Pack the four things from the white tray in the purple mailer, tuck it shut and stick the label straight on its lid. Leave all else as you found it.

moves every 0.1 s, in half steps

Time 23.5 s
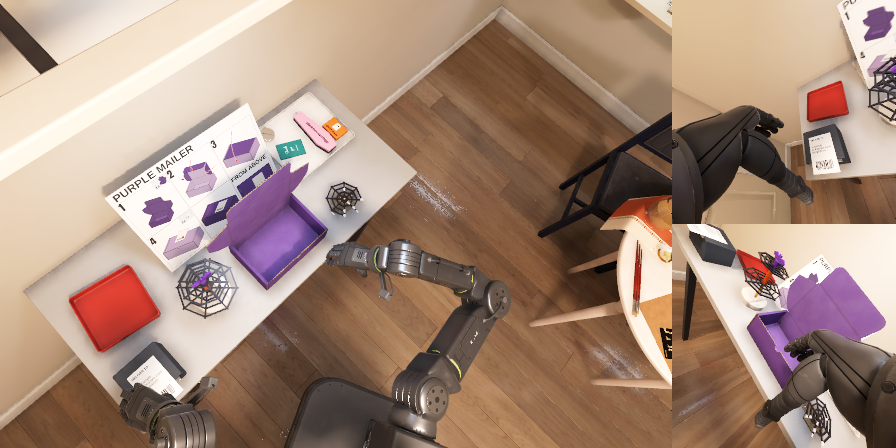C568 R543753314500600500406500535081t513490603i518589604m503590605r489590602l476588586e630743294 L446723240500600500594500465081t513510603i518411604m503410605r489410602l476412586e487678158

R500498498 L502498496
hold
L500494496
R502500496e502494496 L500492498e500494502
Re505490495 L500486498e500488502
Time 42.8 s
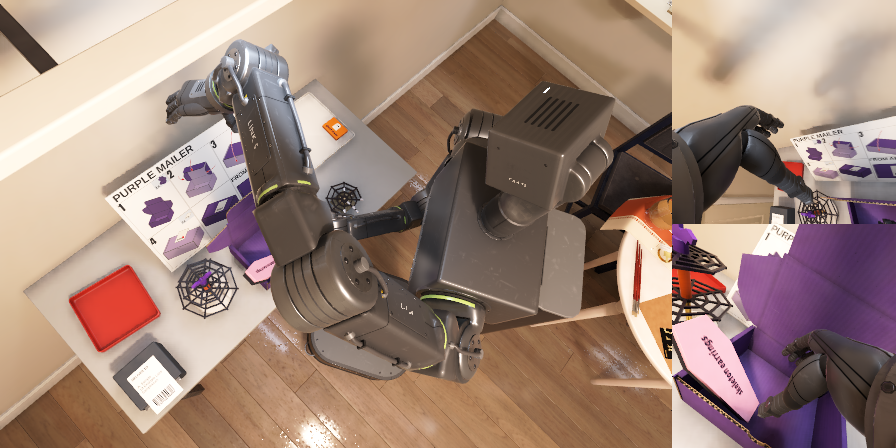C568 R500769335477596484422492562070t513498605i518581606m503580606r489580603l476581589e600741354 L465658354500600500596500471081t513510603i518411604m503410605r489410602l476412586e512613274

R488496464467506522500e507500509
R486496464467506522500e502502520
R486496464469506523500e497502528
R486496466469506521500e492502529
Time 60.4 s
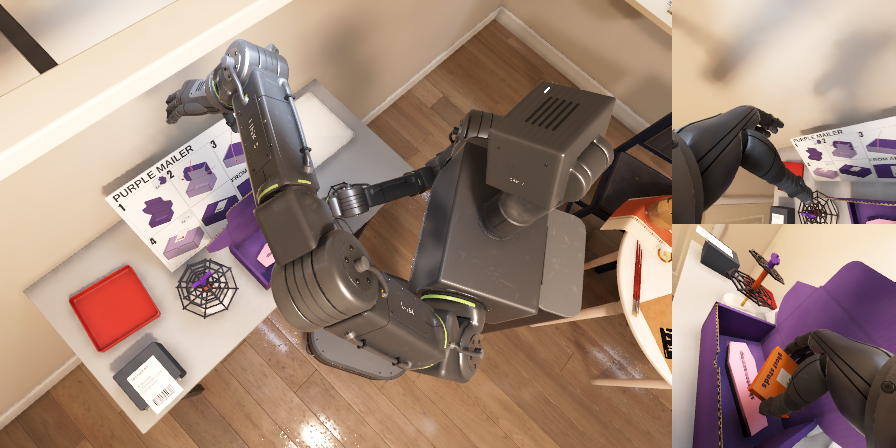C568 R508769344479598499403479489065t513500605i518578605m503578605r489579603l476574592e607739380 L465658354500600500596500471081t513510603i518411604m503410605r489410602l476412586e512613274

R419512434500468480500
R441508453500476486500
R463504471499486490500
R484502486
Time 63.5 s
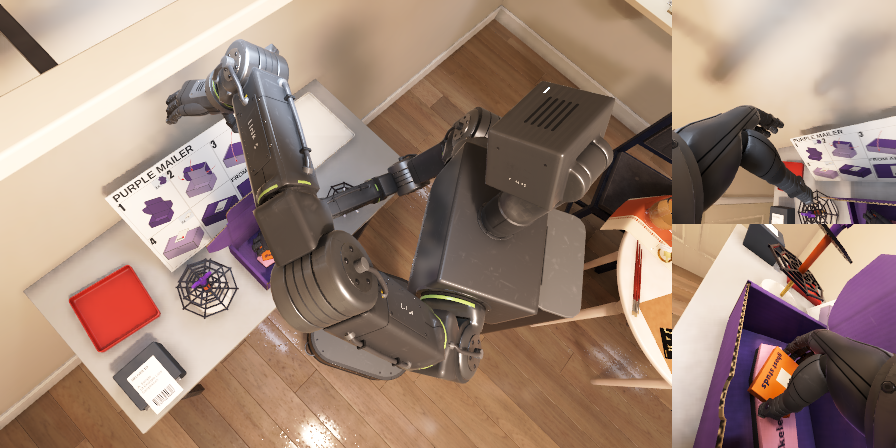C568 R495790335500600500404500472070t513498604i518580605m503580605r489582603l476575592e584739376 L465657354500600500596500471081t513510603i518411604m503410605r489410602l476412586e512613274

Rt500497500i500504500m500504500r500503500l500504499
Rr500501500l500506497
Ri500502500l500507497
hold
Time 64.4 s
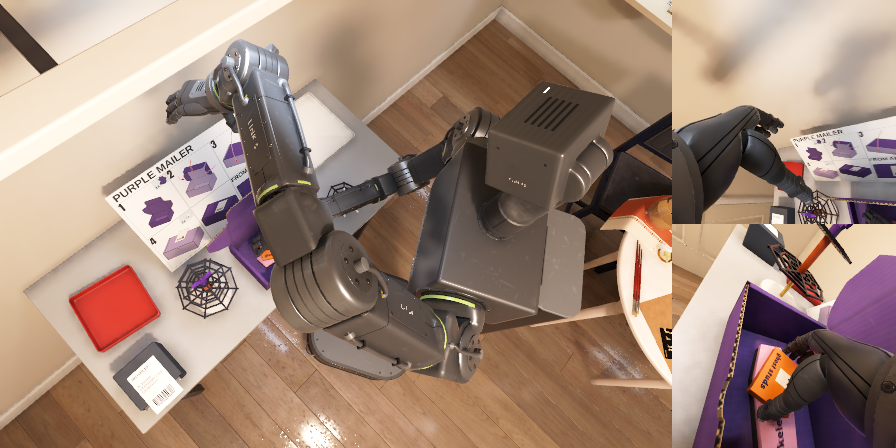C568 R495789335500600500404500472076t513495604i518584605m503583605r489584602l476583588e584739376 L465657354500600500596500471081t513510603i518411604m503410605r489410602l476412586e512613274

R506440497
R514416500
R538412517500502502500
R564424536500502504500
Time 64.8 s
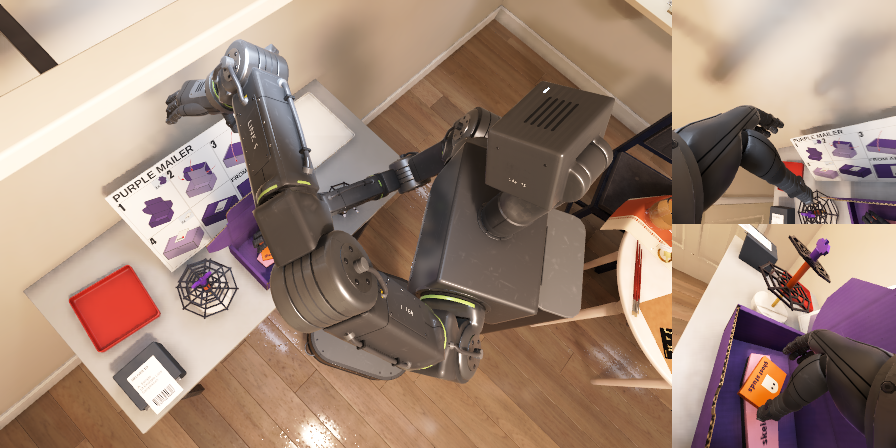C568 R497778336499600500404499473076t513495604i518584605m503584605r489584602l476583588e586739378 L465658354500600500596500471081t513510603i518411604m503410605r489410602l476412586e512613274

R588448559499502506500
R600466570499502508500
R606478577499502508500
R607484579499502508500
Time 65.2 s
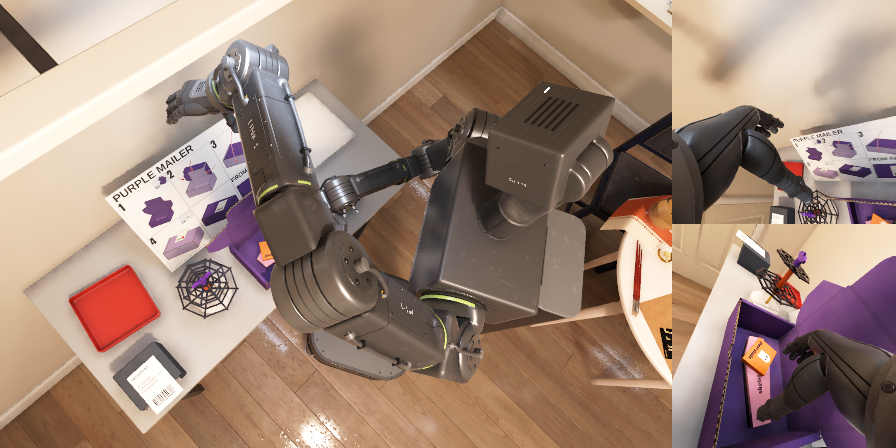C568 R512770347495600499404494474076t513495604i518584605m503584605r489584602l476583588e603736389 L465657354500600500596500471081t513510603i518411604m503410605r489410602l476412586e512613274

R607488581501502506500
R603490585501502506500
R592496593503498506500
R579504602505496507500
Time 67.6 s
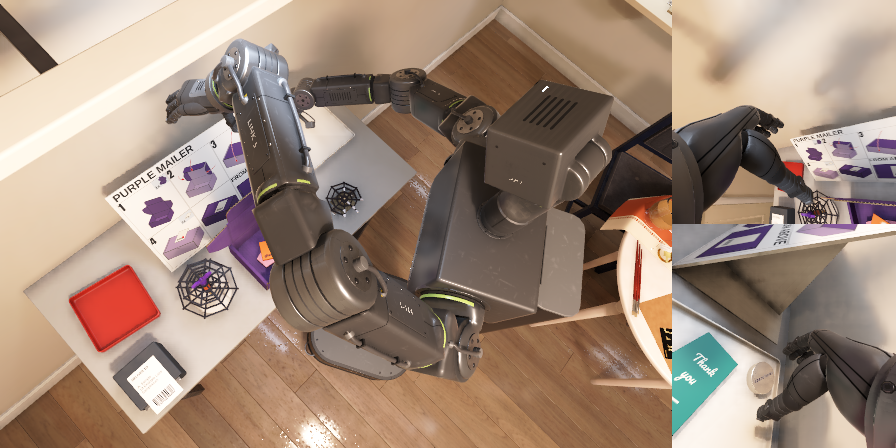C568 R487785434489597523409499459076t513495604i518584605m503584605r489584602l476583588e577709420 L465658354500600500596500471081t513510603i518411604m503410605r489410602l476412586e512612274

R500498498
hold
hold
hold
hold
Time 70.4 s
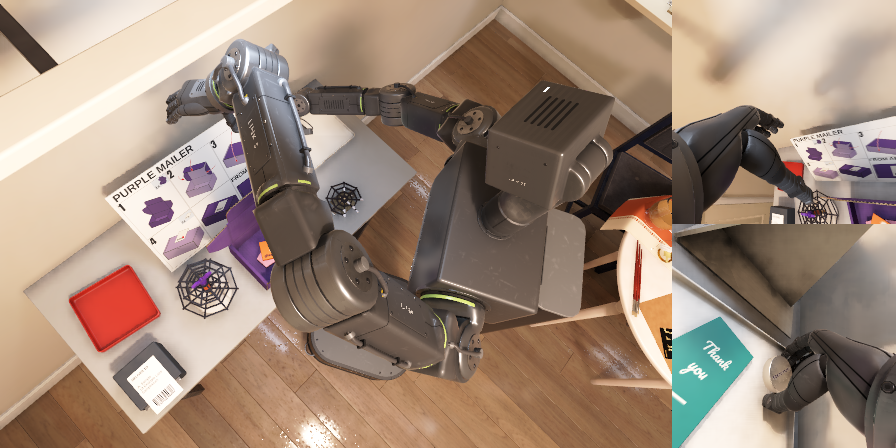C568 R487795435489597523409499459051t513508604i517573605m503571605r489570602l477569592e572714413 L465657354500600500596500471081t513510603i518411604m503410605r489410602l476412586e512613274

Ri501494500m500495500r500495500
Rt500504500i501494500m500495500r500495500l500495500
Rt500504500i501494500m500495500r500495500l500495500
Rt500499500m500501500r500495500l500495500
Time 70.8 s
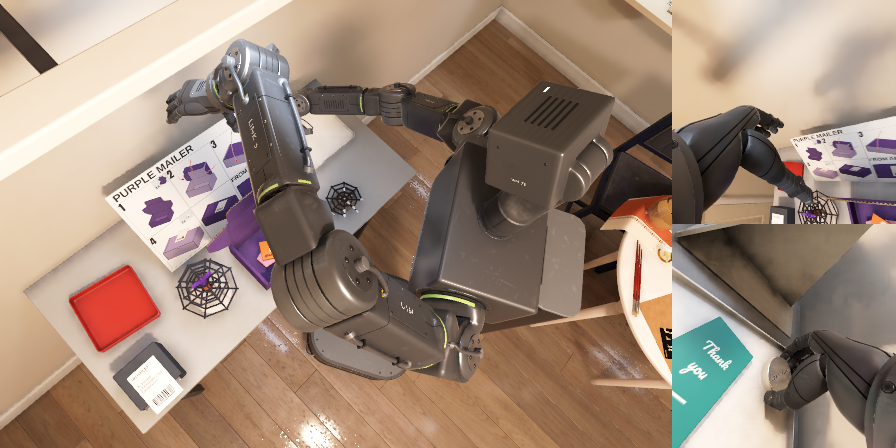C568 R487795435489597523409499459044t513511605i517569605m503566605r489564602l477562592e572714414 L465657354500600500596500471081t513510603i518411604m503410605r489410602l476412586e512613274

Ri500495501m500501500r500495500l500495500
Ri500495501r500496500l500495500
Ri500495500r500496500l500495500
Rr500496500l500495500
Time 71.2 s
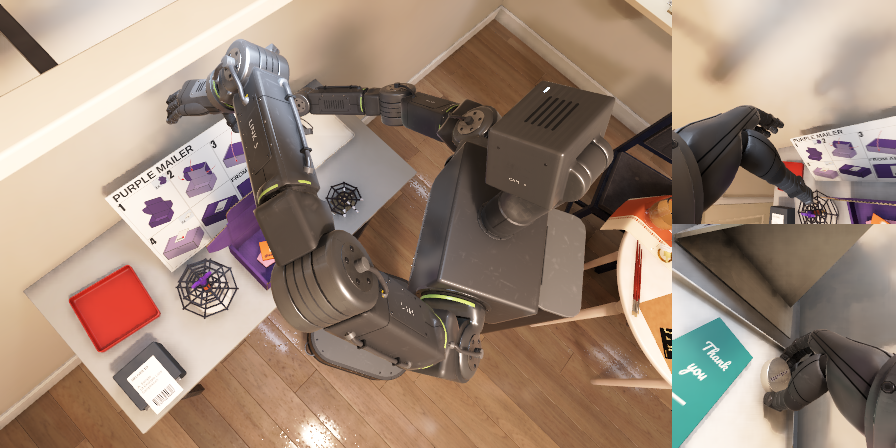C568 R487795435489597523409499459045t513510605i517568606m503567605r489558602l477556592e572714414 L465657354500600500596500471081t513510603i518411604m503410605r489410602l476412586e512613274

Rr500496500l500495500
Rt500506500i500499500m500499500r500505500l500509500
Rt500511499i500497500m500497499l500510500
Rt501514498i500494499m500496499
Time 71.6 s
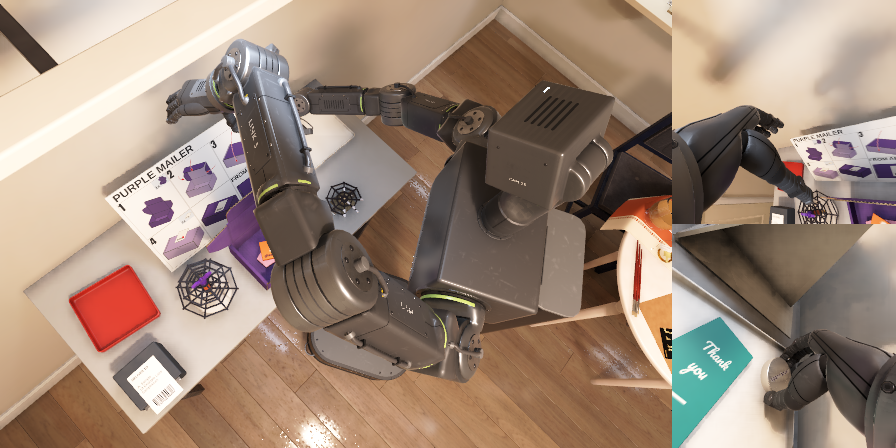C568 R487795435489597523409499459043t513512605i517568605m503566605r489560602l477560592e572714414 L465657354500600500596500471081t513510603i518411604m503410605r489410602l476412586e512613274

hold
R502494498t501512498i500490499m500495499r500499500l500499500
R502484498i500491500
R502462498i500490499
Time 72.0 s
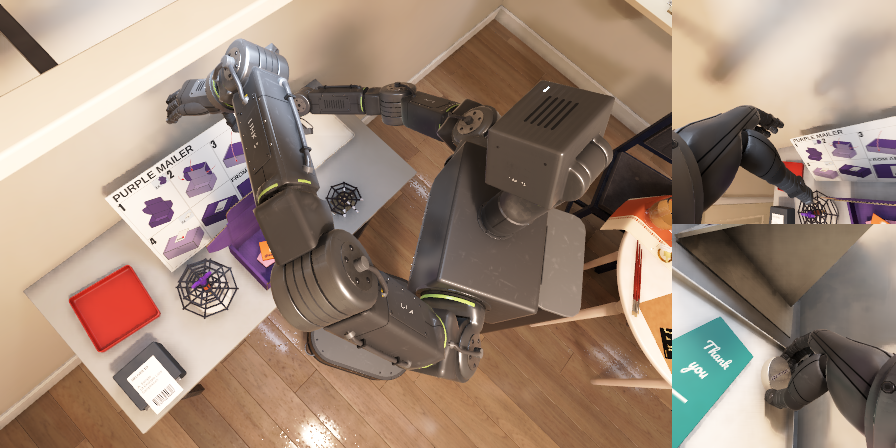C568 R487795435489597523409500459041t513513604i517568605m503566605r489561602l477562592e572714414 L465658354500600500596500471081t513510603i518411604m503410605r489410602l476412586e512613274

R504438496
R524428487500502502500
R560436471500504502500
R592450455498506504500
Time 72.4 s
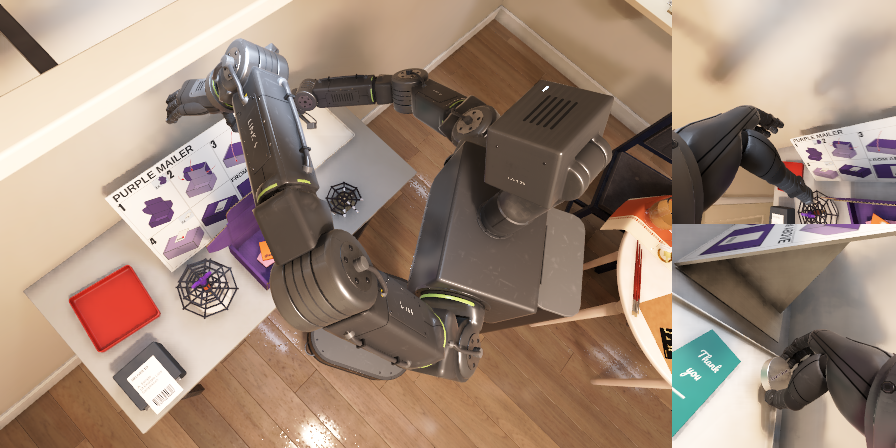C568 R490785434489596524408499460041t513513604i518567605m503565605r489561602l477562592e581708422 L465657354500600500596500471081t513510603i518411604m503410605r489410602l476412586e512612274

R610464443497506506500
R614470435495506507500
R613472429495504509500
R606470420495504511500
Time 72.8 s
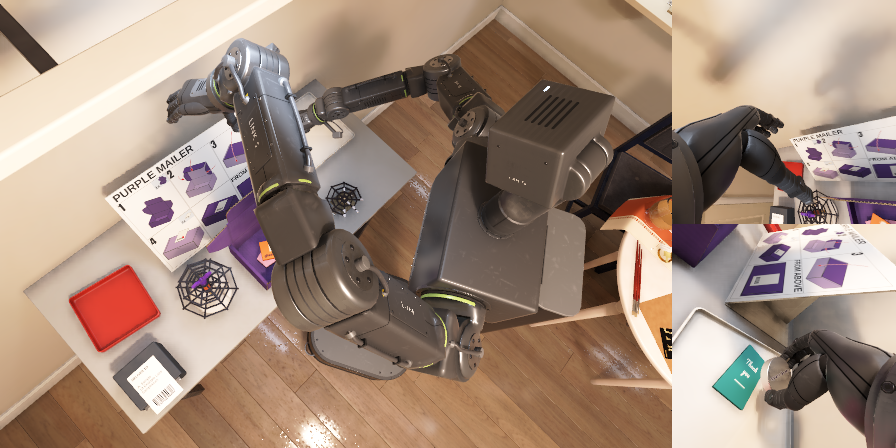C568 R509779425486596523407495464041t513513604i518567605m503565605r489561602l477562592e601702428 L465657354500600500596500471081t513510603i518411604m503410605r489410602l476412586e512613274

R597468411494504515500
R586466401492504519500
R577464394491504523500
R569462391491502527500
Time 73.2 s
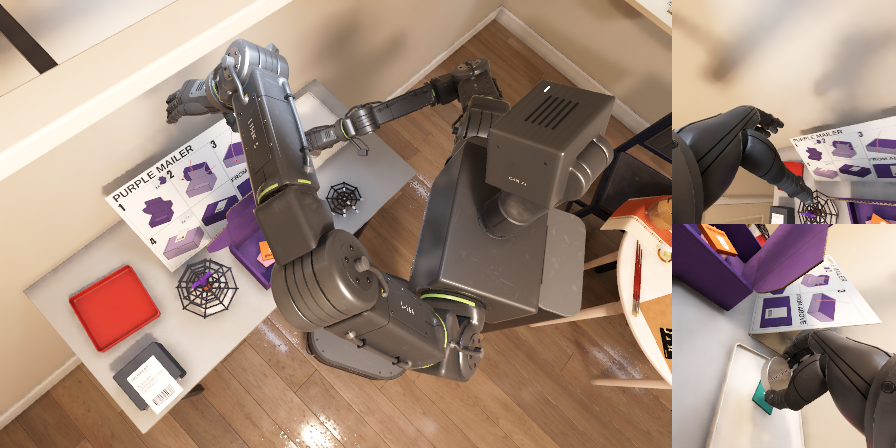C568 R524773409476595519407484466041t513513604i518567605m503565605r489561602l477562592e620701425 L465657354500600500596500471081t513510603i518411604m503410605r489410602l476412586e512613274

R562462388492502529500
R552464387493504527500
R538468382495504522500
R516476379496504514500
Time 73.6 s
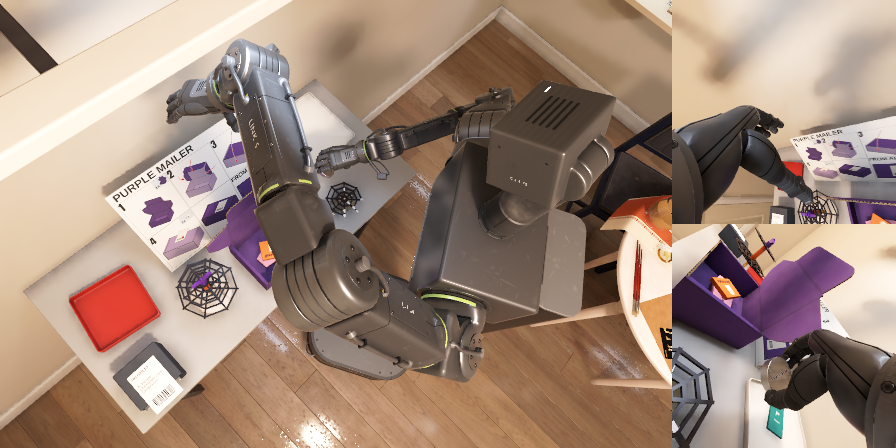C568 R533767389462591515411468469041t513513604i518567605m503565605r489561602l477562592e637709410 L465657354500600500596500471081t513510603i518411604m503410605r489410602l476412586e512613274

R493486376
R466496379500502498500
R443506386503502488500
R424514396504502480500
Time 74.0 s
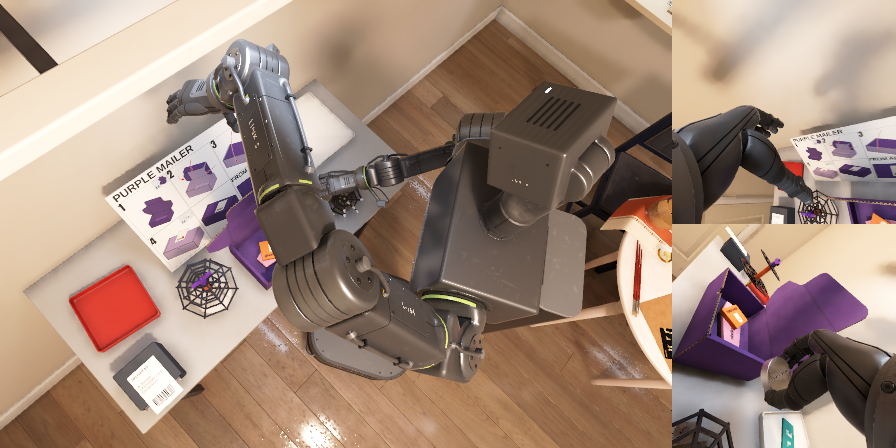C568 R529766369462591517410468470041t513513604i518567605m503565605r489561602l477562592e635723395 L465657354500600500596500471081t513510603i518411604m503410605r489410602l476412586e512613275

R413518403505502472500
R412518413505500472500
R420516424505500474500
R438512442504498480500
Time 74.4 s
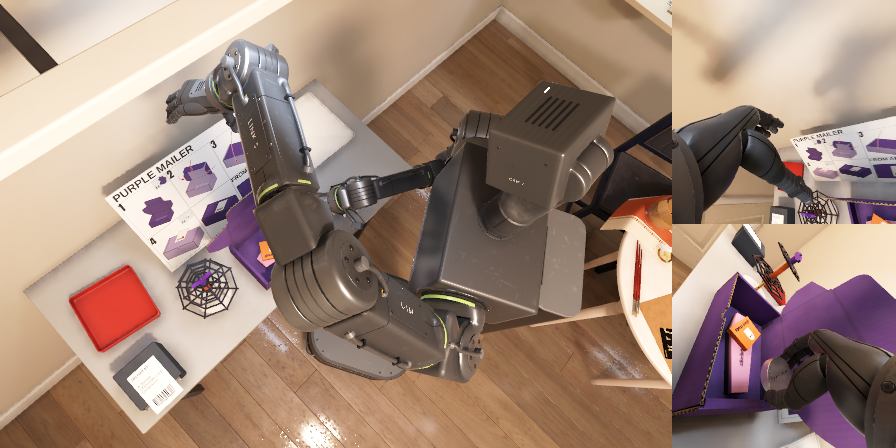C568 R514770354477595520406483471041t513513604i518567605m503565605r489561602l477562592e615736383 L465658354500600500596500471081t513510603i518411604m503410605r489410602l476412586e512613274

R460508461504498486500
R479504477
hold
hold
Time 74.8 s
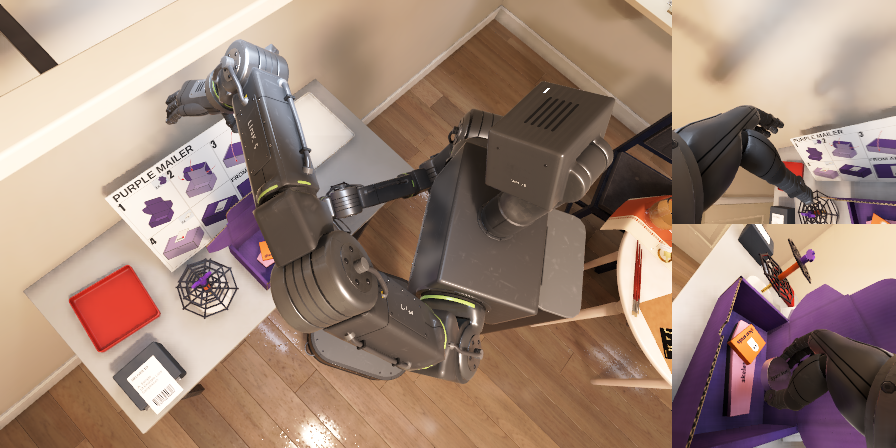C568 R509771349482596522405490470041t513513604i518567605m503565605r489561602l477562592e606739378 L465657354500600500596500471081t513510603i518411604m503410605r489410602l476412586e512613274

hold
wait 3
R502500500
hold
R502502500
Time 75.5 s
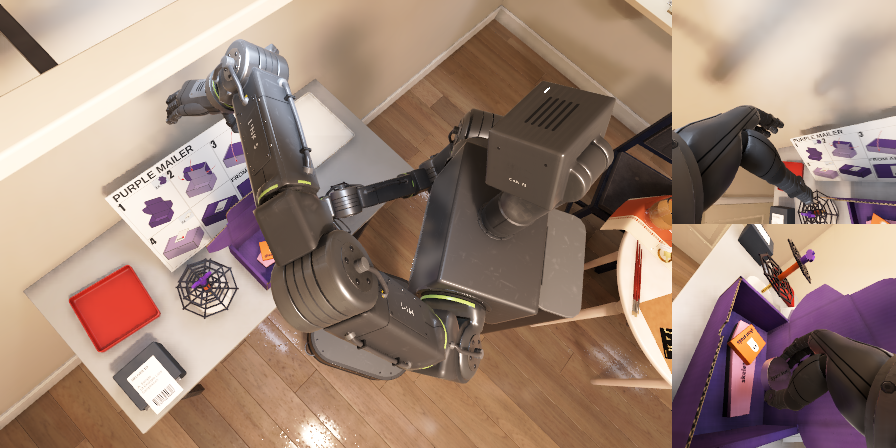C568 R509771349482596522405489470041t513513604i518567605m503565605r489561602l477562592e606739378 L465657354500600500596500471081t513510603i518411604m503410605r489410602l476412586e512613274

hold
hold
hold
R504510504
R505524511500502498500
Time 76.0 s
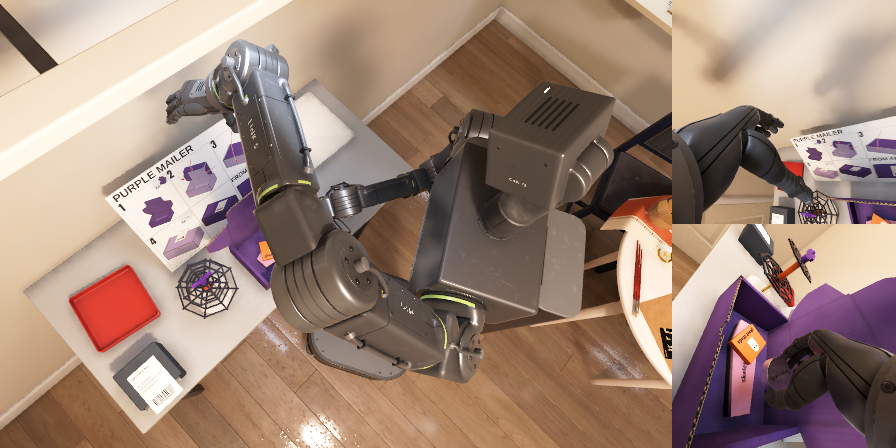C568 R509772350482596522405489470041t513513604i518567605m503565605r489561602l477562592e606739379 L465657354500600500596500471081t513510603i518411604m503410605r489410602l476412586e512613274

R504548515501502492500
R503568512503504488500
R501576508504504486500
R502570502504504486500
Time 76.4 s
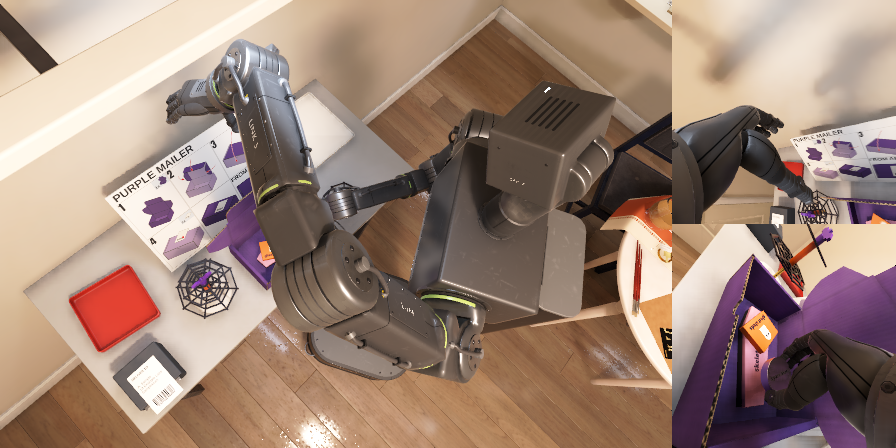C568 R509781352487596523404494471041t513513604i518567605m503565605r489561602l477562592e606739378 L465657354500600500596500471081t513510603i518411604m503410605r489410602l476412586e512613274

R502552498503502490500
R502534498t500513498i499492499m501496499
R500516498
hold
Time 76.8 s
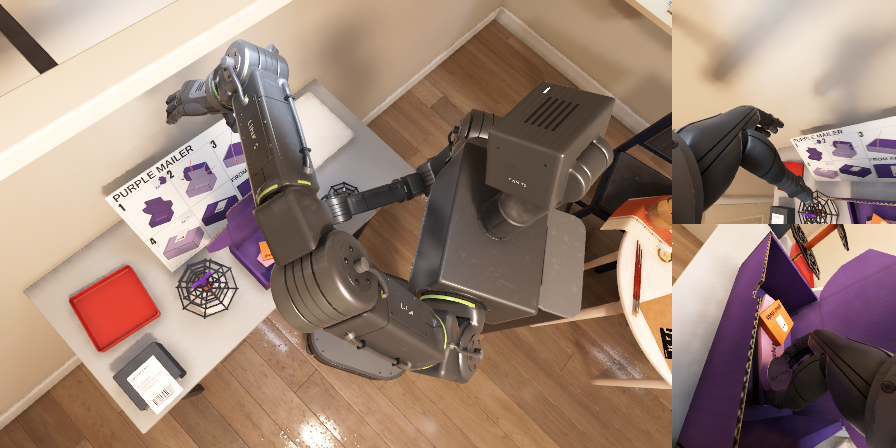C568 R510790352493597525404500472041t513513604i517567605m503565605r489561602l477562592e604740376 L465657354500600500596500471081t513510603i518411604m503410605r489410602l476412586e512613274

hold
hold
Rt500510499i500494500m500497500
Rt500503500i500498500m500499500
Rt500499500i500501500m500501500l500501500
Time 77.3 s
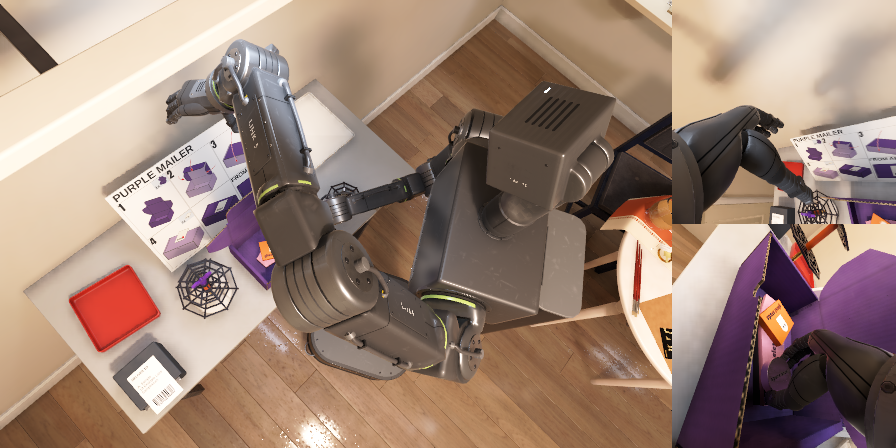C568 R510790352492597525404499472042t512512604i517567605m503565605r489561602l477562592e604740376 L465657354500600500596500471081t513510603i518411604m503410605r489410602l476412586e512613274

Rt500499500i500502500m500501500r500502500l500502500
Rt500499500i500503500m500502500r500503500l500503500
Rt500498500i500503500m500503500r500504500l500503500
Rt500494500i500507500m500506500r500508500l500507500
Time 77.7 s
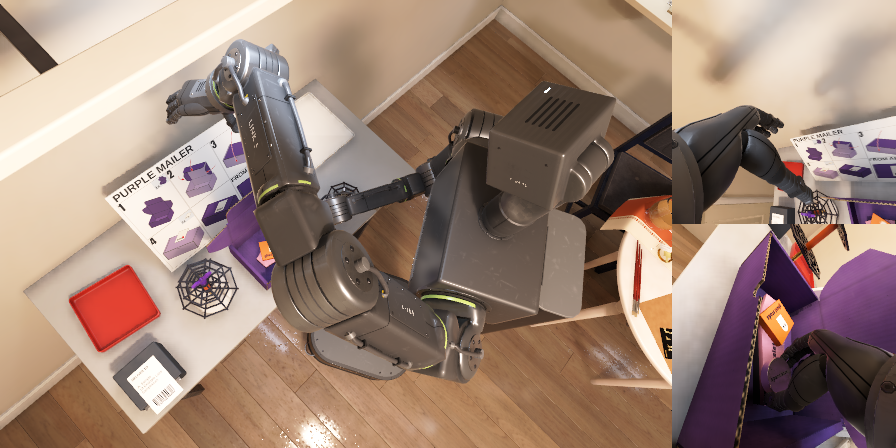C568 R510790352492597525404500472046t512509604i517569605m503568605r489564602l477565592e604740376 L465657354500600500596500471081t513510603i518411604m503410605r489410602l476412586e512613274

Rt500490500i500513500m500510500r500515500l500515498
Rt500492500i501514500m500509500
Ri501512499
Ri501505499
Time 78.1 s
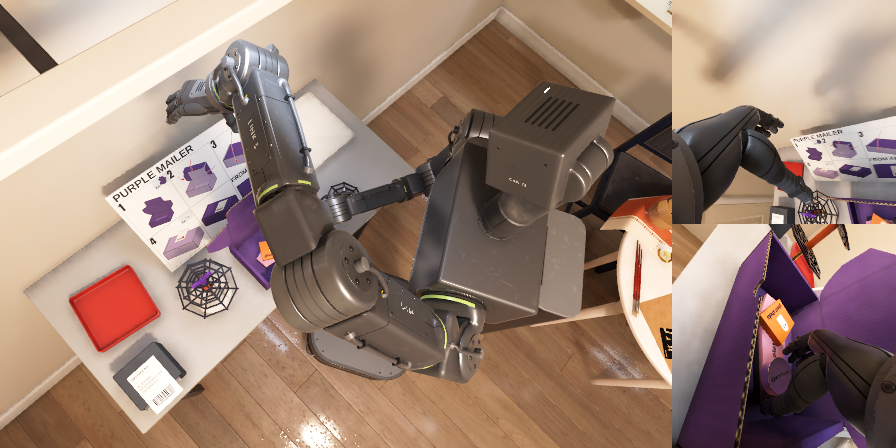C568 R509790352492597525404500472067t512501604i518584605m503578605r489578602l477579590e604740376 L465658354500600500596500471081t513510603i518411604m503410605r489410602l476412586e512613274

Ri500497500
Ri500494501
Ri500494501
R502496498
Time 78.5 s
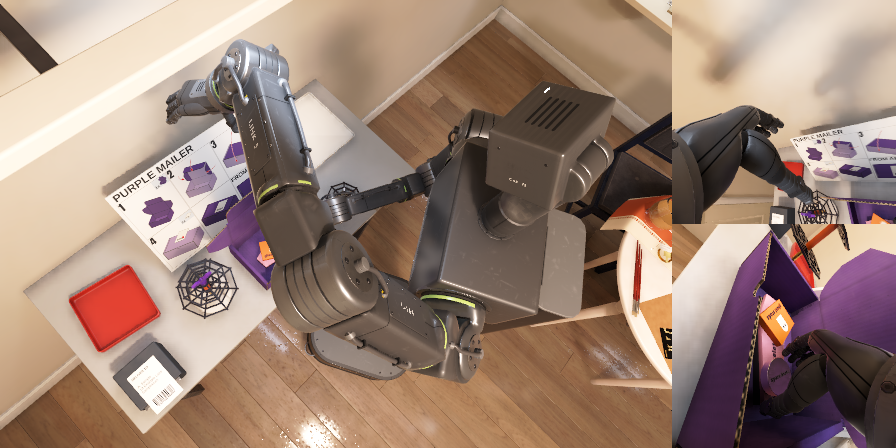C568 R509790352492597525404500472065t512500604i518579605m503578605r489578602l477579590e604740376 L465657354500600500596500471081t513510603i518411604m503410605r489410602l476412586e512613274

R502486498
R504470496
R506440497500502500500
R512416497500504500500
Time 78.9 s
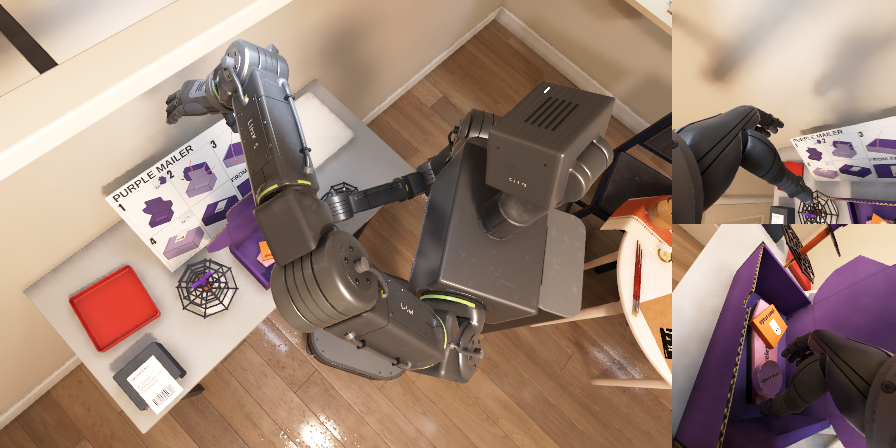C568 R510783352492597525404499473065t512501604i518578605m503578605r489578602l477579590e604740377 L465658354500600500596500471081t513510603i518411604m503410605r489410602l476412586e512613274

R533410512496512504500
R553418526493524507500
R571438543490532513500
R581456550488538513500
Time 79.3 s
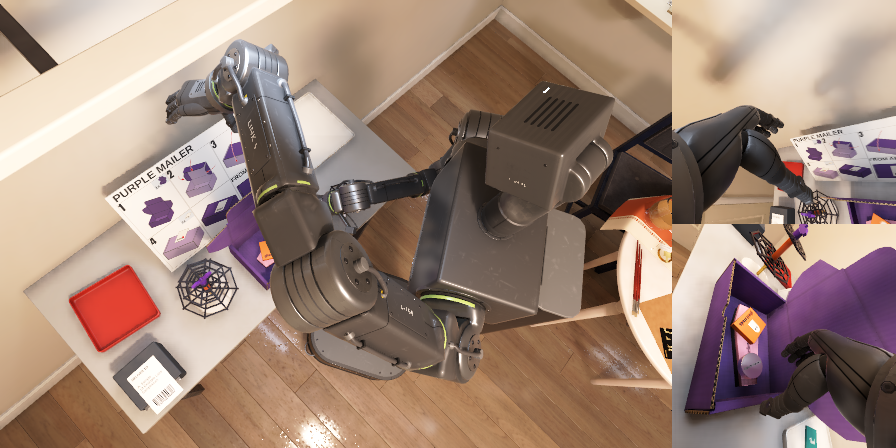C568 R519770356491597521401494486065t512501604i518578606m503578605r489578602l477579590e613738377 L465657354500600500596500471081t513510603i518411604m503410605r489410602l476412586e512613274

R580470558488540513500
R575478565489542511500e595466501
R567486576489544509500
R558494587487544507500
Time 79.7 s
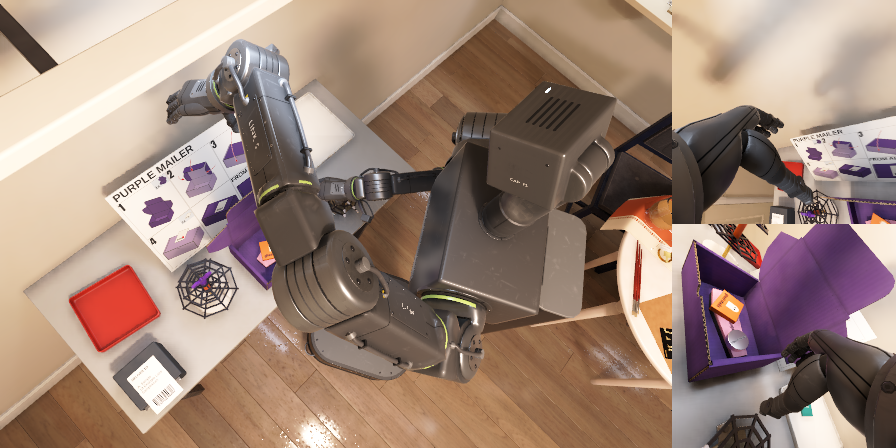C568 R531767368489598516401488511065t512501604i518578606m503578605r489578602l477579590e629733378 L465657354500600500596500471081t513510603i518411604m503410605r489410602l476412586e512613274

R547504600488544501500
R535512613488544497500
R526518622489544495500
R519520625489544493500
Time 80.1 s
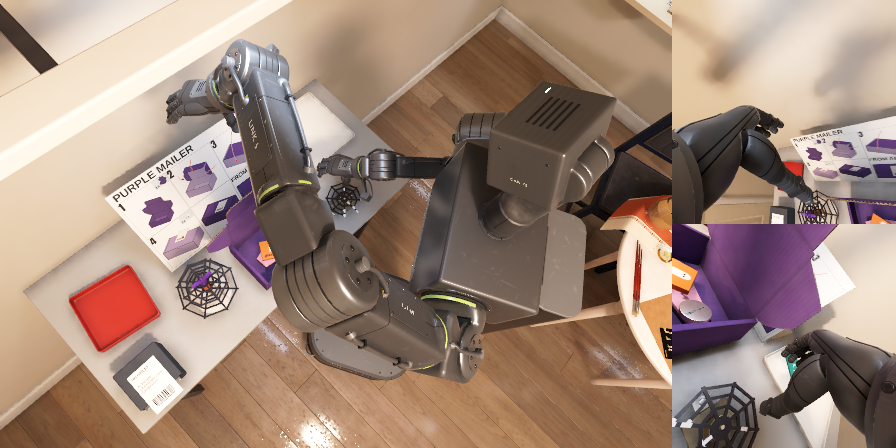C568 R536769387494599510407491536065t512501604i518578606m503578605r489578602l477579590e636729380 L465657354500600500596500471081t513510603i518411604m503410605r489410602l476412586e512613274

R515522627489544493500
R511522624489544493500
R502524615489544495500e467510524
R491524606490544497500
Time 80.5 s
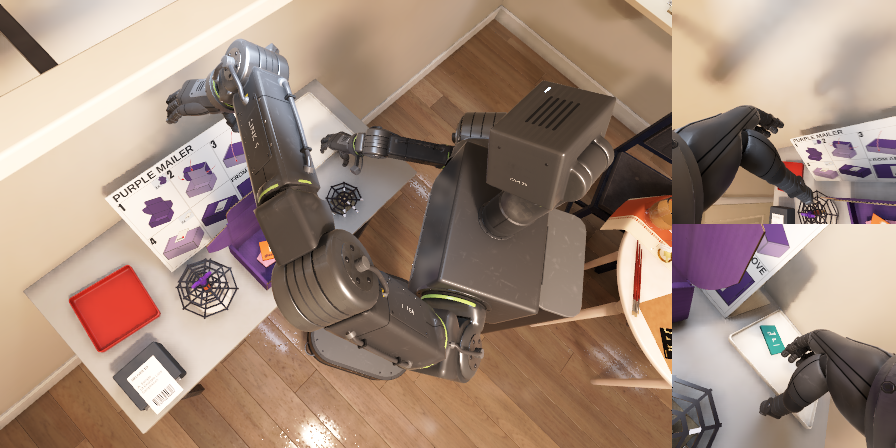C568 R537773407500600503419498559065t512501604i518578606m503578605r489578602l477579590e633729384 L465657354500600500596500471081t513510603i518411604m503410605r489410602l476412586e512613274

R475526592490544501500
R460526580490544503500
R444528564491544505500
R430530550493544507500
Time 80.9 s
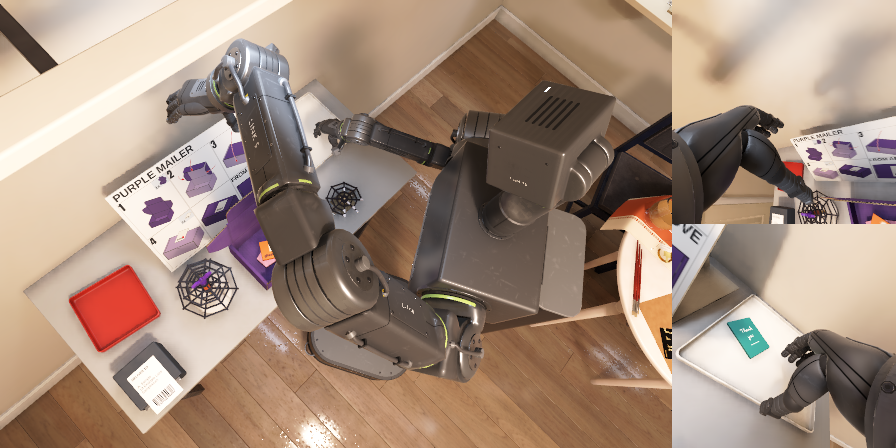C568 R530778421498600496437502577065t512501604i518578606m503578605r489578602l477579590e621734385 L465657354500600500596500471081t513510603i518411604m503410605r489410602l476412586e512613274

R416532532495544509500
R405530517495542511500
R405526505496536514500
R414522498499530512500e409510485
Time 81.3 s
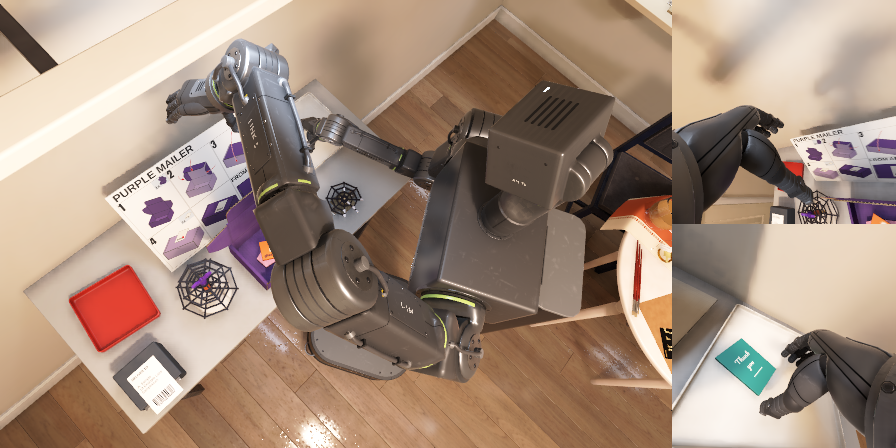C568 R514783424491599494456502590065t512501604i518578606m503578605r489578602l477579590e602739380 L465658354500600500596500471081t513510603i518411604m503410605r489410602l476412586e512613274

R436516494501522510500e437502501
R460508495501514506500e463498510
R482504496e483496508
R494500497
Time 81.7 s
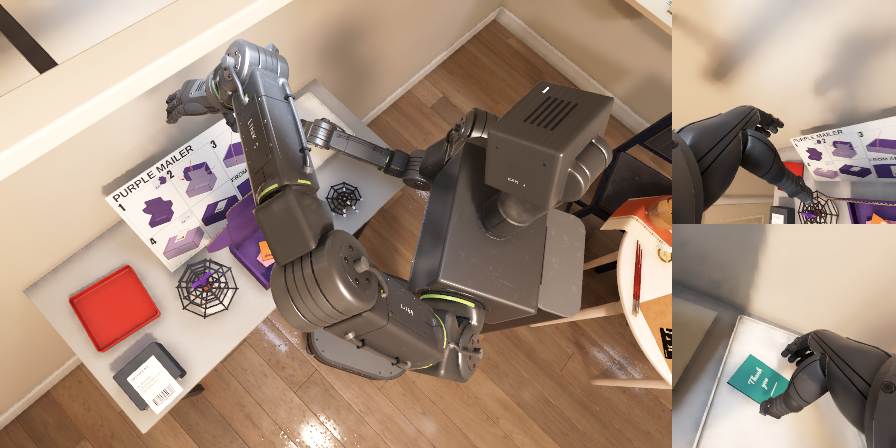C568 R507785423487599495464500593065t512501604i518578606m503578605r489578602l477579590e594739380 L465657354500600500596500471081t513510603i518411604m503410605r489410602l476412586e512613274

hold
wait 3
Rl500499500
Rt500499500i499502500m500495499r500499500
Rt500496500i498506500m500478492r500486498l500494502
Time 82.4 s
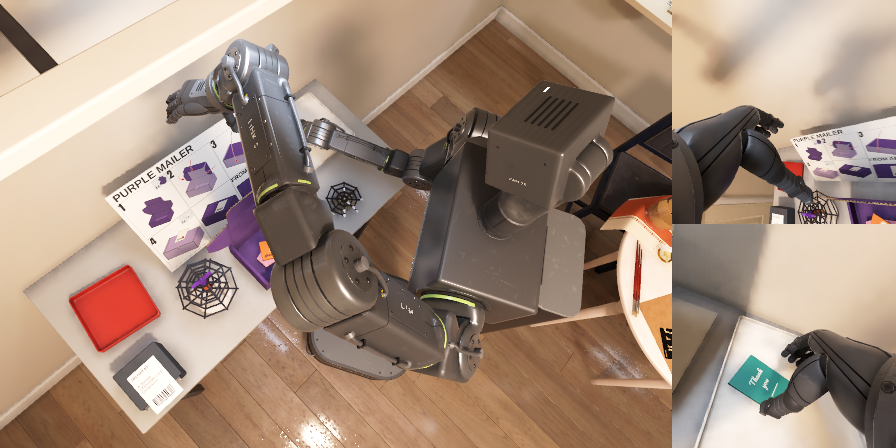C568 R507785423487599495464500593065t512500604i518578606m503577605r489578602l477578590e594739380 L465658354500600500596500471081t513510603i518411604m503410605r489410602l476412586e512613274

Rt500492500i496509499m501466478r501463483l503474501
Rt500490499i496509498m502466466r502460466l506456484
Rm501479466r503471458l505461464
Rl502481462
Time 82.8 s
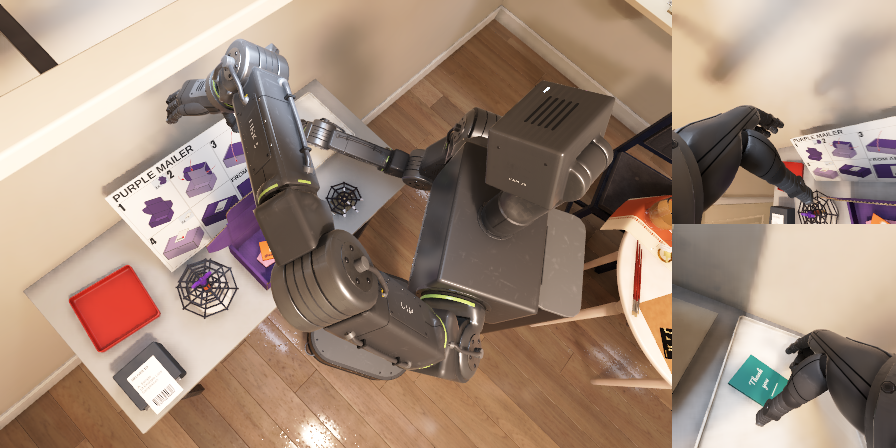C568 R507785423487599495464500593060t512491604i513588604m505538573r491536571l482535577e594739380 L465657354500600500596500471081t513510603i518411604m503410605r489410602l476412586e512613274

Rl500497475
Rm500500497r500500496l500501490
R502500498t501502501i500492502r500500498
R502506498t501508501i500490499
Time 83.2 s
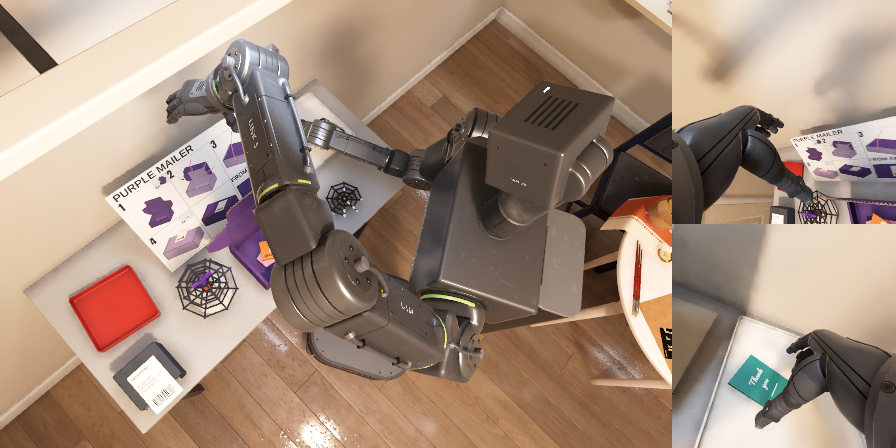C568 R507785423487599495464500593060t512490603i513588604m505537563r492534557l482533551e594739380 L465657354500600500596500471081t513510603i518411604m503410605r489410602l476412586e512613274

R502514500500502500500t501510498i500491498
R502520500t500511499i499493499l500500499
R502526500t500518503i500482502m500500498r500500498l500500498
R502528498t500498502i500500498m501500500r500501500l500500499
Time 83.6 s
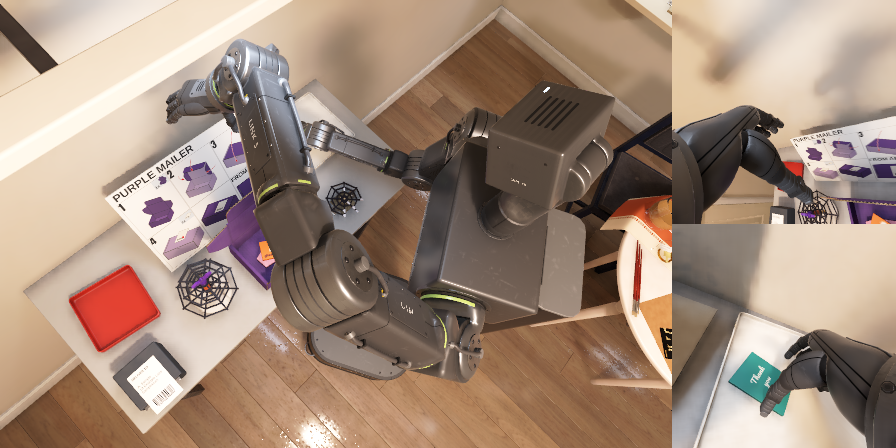C568 R507789424487599495464500593040t512503604i512574604m505537562r492533555l482533550e594739380 L465657354500600500596500471081t513510603i518411604m503410605r489410602l476412586e512613274

R502528498
R500526498t500490496m500500501r500500501l500500501
R500524498t500498496
R500522496t500502495
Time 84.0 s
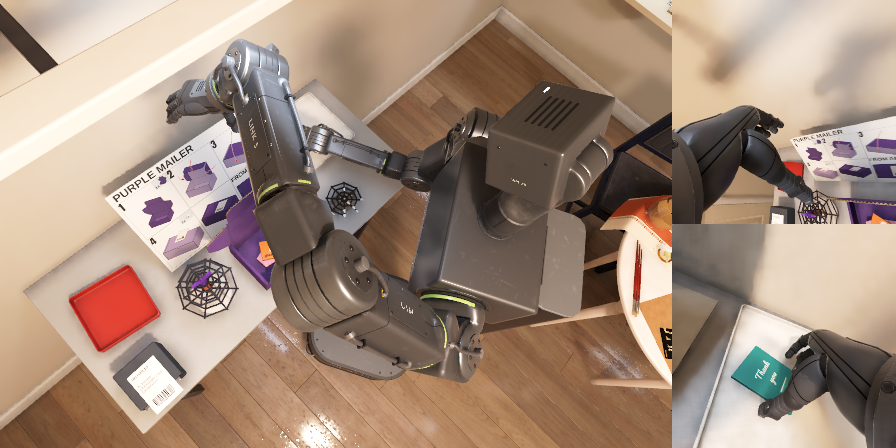C568 R507794424487599495465500593046t513499604i513578601m505537563r492534556l482533550e593739379 L465657354500600500596500471081t513510603i518411604m503410605r489410602l476412586e512613274

R502518498t501516501i501485499m500500498r500500498l500500499
R502514498t500499501i500499500m500500499r499500500l501500500
R502510498t500501499i499500500m500499500
R502512498t499496496i499508500m500500501r500500501l500500501
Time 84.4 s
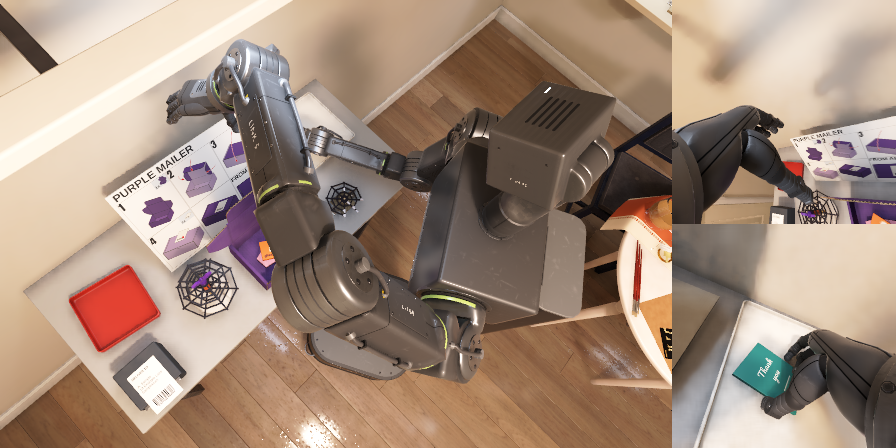C568 R507796424487599495464500593038t513504603i513574601m505537562r491534555l482533550e592739379 L466657354500600500596500471081t513510603i518411604m503410605r489410602l476412586e512613274

R502514498t498495495
hold
R502508498t497496498
hold
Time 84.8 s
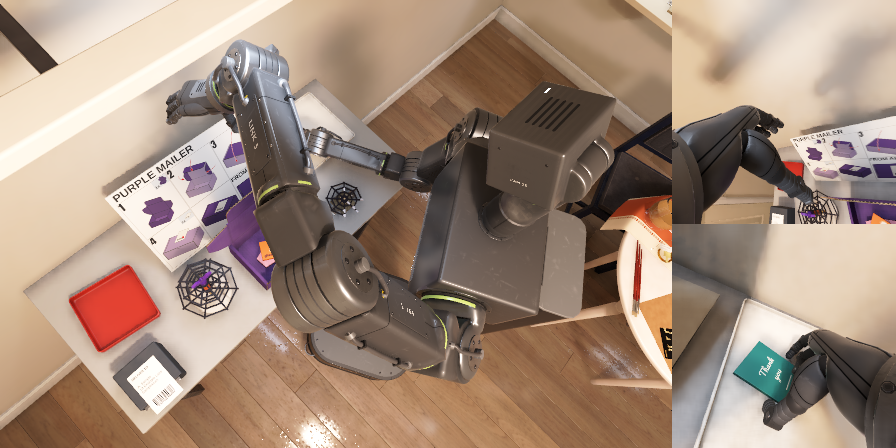C568 R507797424487599495464500593043t512501598i512577600m505537562r492534556l482533550e592739379 L465658354500600500596500471081t513510603i518411604m503410605r489410602l476412586e512613274

Rt498498500
Ri501501501
Rt500499501
R502508498t501506497i500495495
R502510498t501507494i500496494
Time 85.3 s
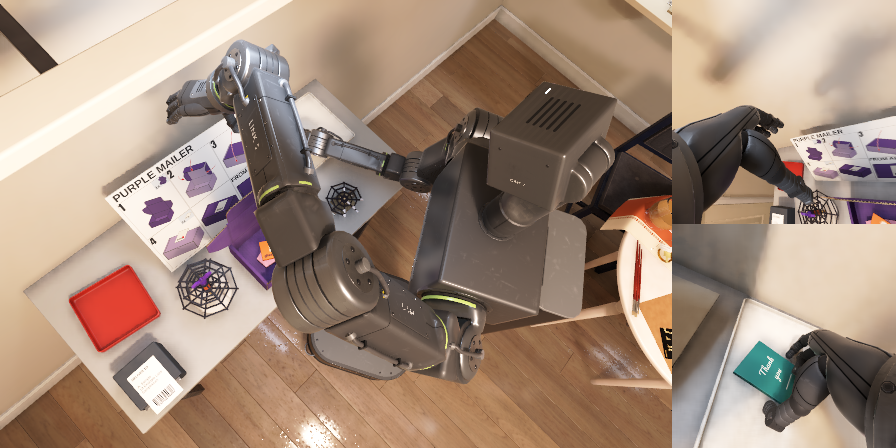C568 R507797423487599495464500593042t512501597i513575598m505537562r492534556l482533550e592739379 L465657354500600500596500471081t513510603i518411604m503410605r489410602l476412586e512613274

R500512498i500495494
R500510500t500505495i500496494
Rt501505502i501494500
R502506498t501517501i502482498m500500498r500500498l501500498
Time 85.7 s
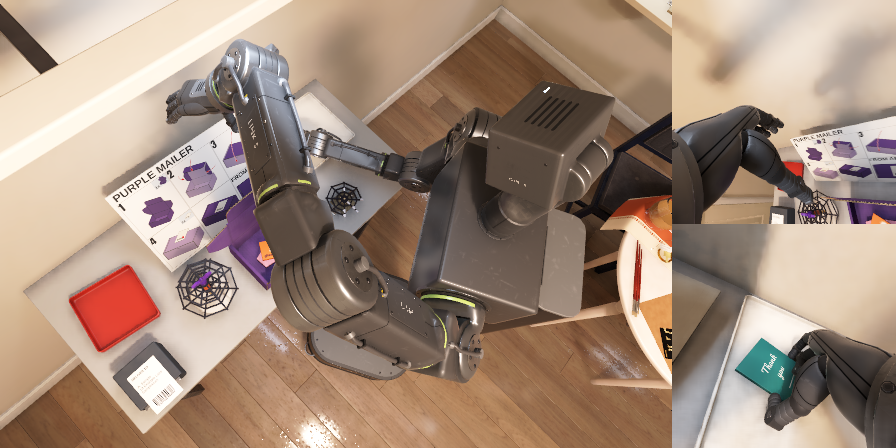C568 R507798424487599495464500593034t512507592i513571594m505537562r492534556l482533550e591739379 L465657354500600500596500471081t513510603i518411604m503410605r489410602l476412586e512613274

Rt502520501i503480498m500500497
Rt502520499r500500497
R502504500t502524497i503478495m500500497l501500498
R502494500t501519498i502482496m500500497r500500498
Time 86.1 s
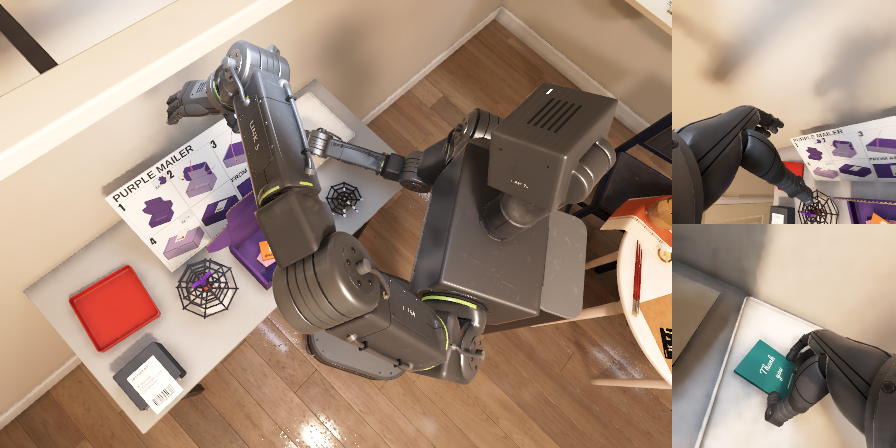C568 R507797424487599495464500593031t513509594i513569594m505537559r492534553l483533548e591739379 L466657354500600500596500471081t513510603i518411604m503410605r489410602l476412586e512613274

R502478500t500514499i501487498r500500498l500500498
R502458500t500512499i501489498m500500498r500500498
R514432500t501513498i502488497r500501498l500501499
R539414497502500502500t501514497i502486496l500501499e547500508
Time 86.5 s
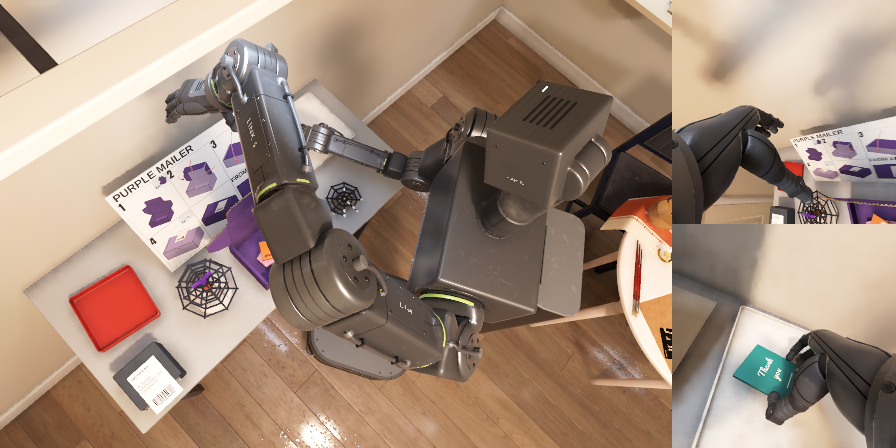C568 R508790424487599495465500594030t513510595i513569595m505537556r492534551l482533546e593739379 L465658354500600500596500471081t513510603i518411604m503410605r489410602l476412586e512613274

R568408490t501515497e574498505
R593414483502500502500e595494499
R601428464502494502500t501516496i501484495e608490489
R596442435504484500500e613486477
